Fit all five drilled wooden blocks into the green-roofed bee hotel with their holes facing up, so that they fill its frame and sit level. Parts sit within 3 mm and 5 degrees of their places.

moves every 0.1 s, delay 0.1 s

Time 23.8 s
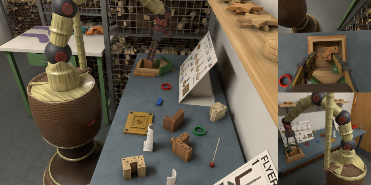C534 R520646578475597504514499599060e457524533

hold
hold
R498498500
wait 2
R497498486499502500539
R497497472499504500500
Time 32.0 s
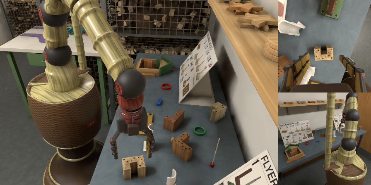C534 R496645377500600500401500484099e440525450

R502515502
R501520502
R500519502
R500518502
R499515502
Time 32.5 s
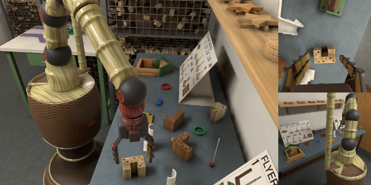C534 R497653377500600500401500484099e442528447

R499508501
hold
hold
hold
hold
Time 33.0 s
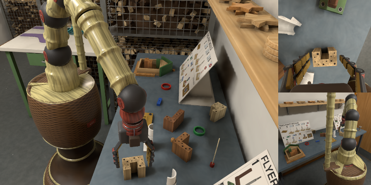C534 R497658377500600500401500484099e443529446

hold
R500499501500500500460
R500498501500500500460
R499498501500500500460
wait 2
R500498501500500500460
R500498501500500500460
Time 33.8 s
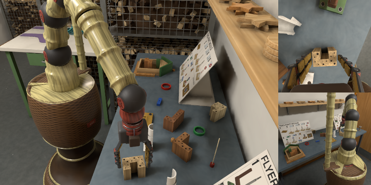C534 R497658377500600500401500484084e443529446

R500499501500500500460
R499499501500500500490
R499499501500500500490
R499499501500500500490
hold
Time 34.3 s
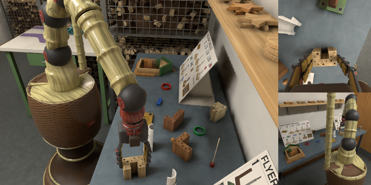C534 R497658377500600500401500484077e443530446

R499491501
R499477501
R497461507
R492453518
R489457532500502500500
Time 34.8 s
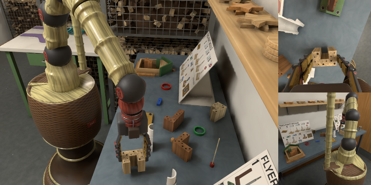C534 R496647379500600500401500484076e441526449

R487468544
R489481552501502500500
R492489556501502501500
R495493558501503501500
R497496558501503500500
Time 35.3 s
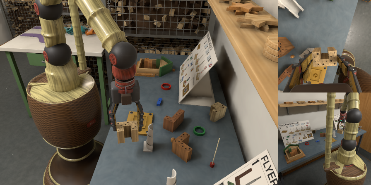C534 R490635404500600499401500488076e430512468

R499497558501502500500
R501498558501502500500
R504498558501503500500
R505499558
R506499558501502500500
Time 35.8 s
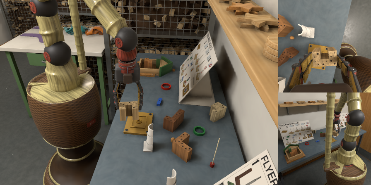C534 R491634434500600499400500493076e422507485

R507499557502503500500
R508499557502503500500
R509499557
R509498557501502499500
R509498556501503499500
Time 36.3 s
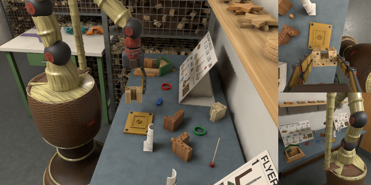C534 R496635465499600499400499497076e417505495

R510498556
R510498557502502500500
R511497557502503500500
R511497557502503499500
R510498557502502499500
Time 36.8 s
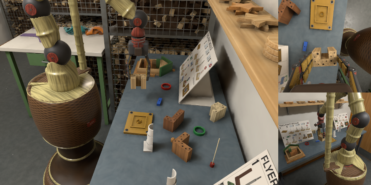C534 R501634494500600499400500502076e416504501

R510498557501502500500
R510498557501503500500
R511498557
R510498557502502499500
R509498557502503499500
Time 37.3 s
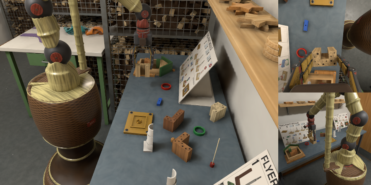C534 R507634524500600499400500506076e421505507

R508498557502503500500
R508499557501502500500
R509499557501502500500
R508500558501502500500
R507500558501503499500
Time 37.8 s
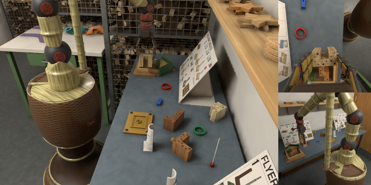C534 R512634554499600499401500511076e430508516

R506501558501503499500
R505501557
R504503557502502500500
R503505550
R502507538
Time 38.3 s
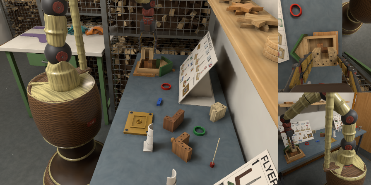C534 R515636584500600499401500516076e439513530

R500506523
hold
hold
R499498500
hold
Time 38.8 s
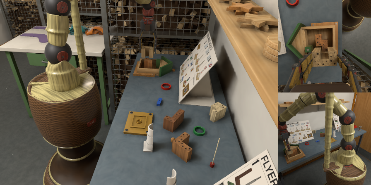C534 R515638592500600501401500516076e442517536

R498500501
R497501500
R496502499
R497502499
R498503499
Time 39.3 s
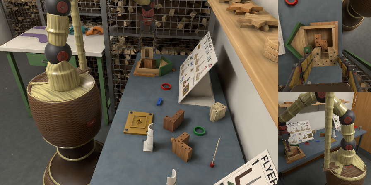C534 R515639593500600500401500516076e443517536

R499505499
R499505500
hold
hold
hold
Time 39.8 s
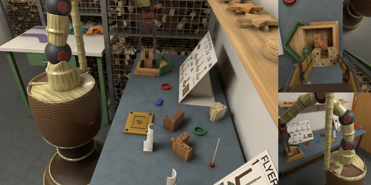C534 R515642593500600500401500516076e444518537

hold
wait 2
R498498499
R497498498
hold
hold
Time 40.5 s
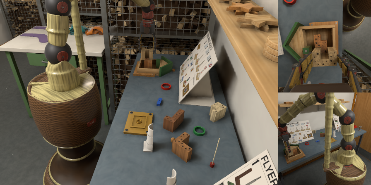C534 R514642592500600500401500516076e443518537

hold
R499503499
R499508498
R499510497
R499509498
R498508499
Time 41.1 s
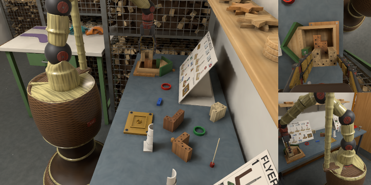C534 R514645592500600500401500516076e444519537

R498509500
R498511500
R498513501500501500500
R498512501
R498510500
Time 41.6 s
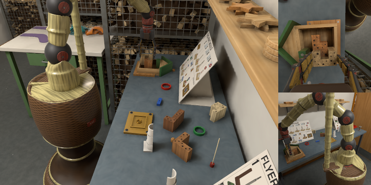C534 R514652592499600500401499516076e447521539

R498506499
R498503499
hold
R499499500
hold
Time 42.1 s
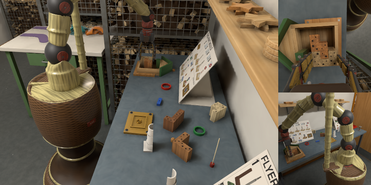C534 R514656592500600501401499516076e448522540

hold
R499499500500500500514
R499499500500500500509
hold
hold
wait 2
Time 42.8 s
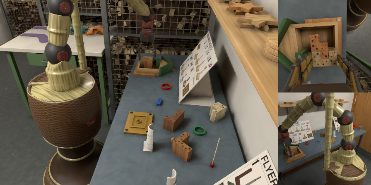C534 R514656592499600500401499517083e448523540

hold
hold
R498493499
R498484500
R499477500
R499476500
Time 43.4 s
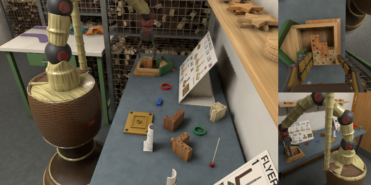C534 R514652592500600500401499517086e447521539

R499482500
R499490500
hold
hold
R501494488500500500487
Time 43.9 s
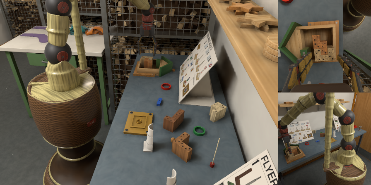C534 R514646592499600500401499516086e445519538

R503489474
R505487459501503499500
R506489450501506498500
R506490446501507498500
R506491446500507498500
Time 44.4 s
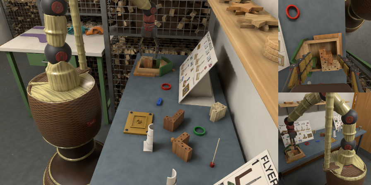C534 R517642573501600502402501522081e441515529

R506493447500507498500
R506494447500507498500
R506494446501508498500
R506494445501508498500
R506495445500507498500
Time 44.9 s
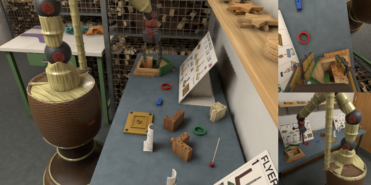C534 R521639545505600505406503535073e436510516

R507496446500507498500
R508497446501507499500
R508497446501508499500
R510497446500508498500
R511497447500507498500
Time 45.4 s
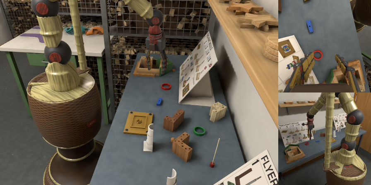C534 R526638516508599507412504548073e434509506

R512498447501507498500
R514499447501507498500
R517500448501507498500
R520501449501508499500
R524502451501508499500
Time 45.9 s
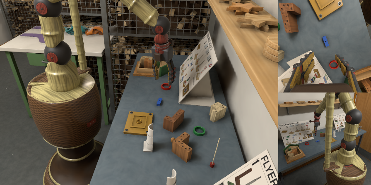C534 R534638488512599510419504559073e439511497

R527502453501507498500
R532503456501507498500
R536503460501508498500
R542505466502508498500
R546505473502507498500
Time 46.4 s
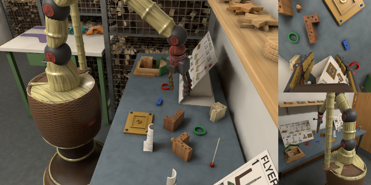C534 R551640465515598512428503570073e452518486

R549505480502507498500
R552506486501507498500
R554506493501507497500
R554506499502507497500
R554506504502507497500
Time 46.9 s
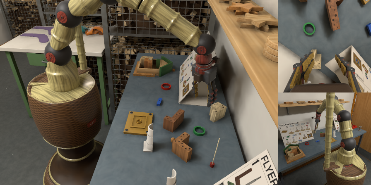C534 R578644456518597514438501578073e472532478

R551507507502506498500
R540508509501504498500
R528508508
R513503506
R504499503
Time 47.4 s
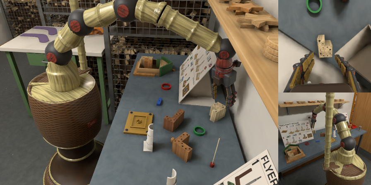C534 R600649459520597514443500582073e487548477

hold
hold
hold
hold
R497507502
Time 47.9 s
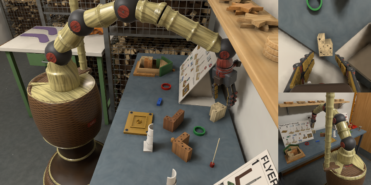C534 R600649460521597514443500582073e488549477

R496515504501500500500
R497519503
R499515501
R498509500500500499500
hold
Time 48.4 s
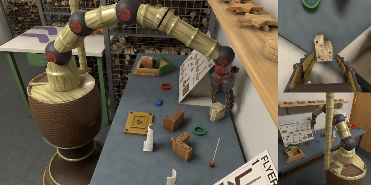C534 R600657461521597515443499582073e489552477

hold
hold
R498499500500500500460
R499499500500500500460
R499498500500500500460
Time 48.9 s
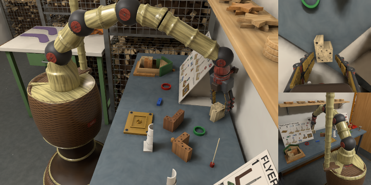C534 R600657461522596515443500582073e489552477

hold
R498498500500500500460
R498498500500500500460
R498498500500500500460
R498498500500500500490
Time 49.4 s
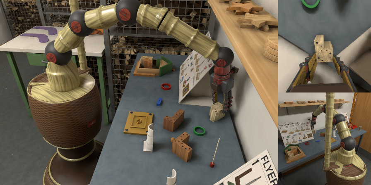C534 R600657461522596515443500582051e489552477

R498498500500500500490
R498498500500500500490
R498496500
R498484500
R496471499499500500500
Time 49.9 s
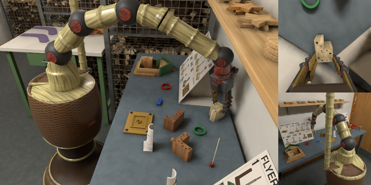C534 R599657461521597515443500582050e489552477

R486463497498499501500
R474465495496497502500
R461472490495493501500
R452481487495488501500
R452488490495485501500
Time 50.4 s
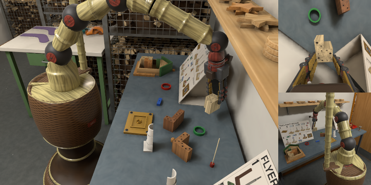C534 R587642458520597510438504578050e480539479

R459491497495483501500
R468493504494482501500
R475493509494481501500
R479492512495481501500
R480493514495481501500
